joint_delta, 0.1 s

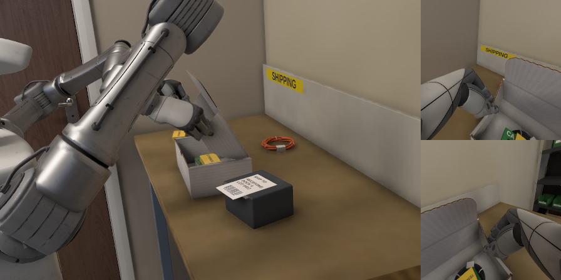R joints 131 32 -97 107 -95 99 5, 547 0 168, 67 14 -73, 22 -97 1, 0, tips 16 37 135, 18 57 136, 7 49 68, -11 46 60. L joints 64 74 -34 114 -115 70 -81, 636 204 168, 34 -59 -73, -87 -49 -2, 0, tips 16 -38 136, 18 -57 136, 7 -48 68, -11 -46 60. Torso joints 549. Base. Camera -45 -881 506, 53 78 -32, 81 -59 -9

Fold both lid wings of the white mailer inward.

R493476499533481496570500t502516495i503484494m500500500r500499501 L442525517529502439514501t504481494i503516494m500501500r500500500 B500500500
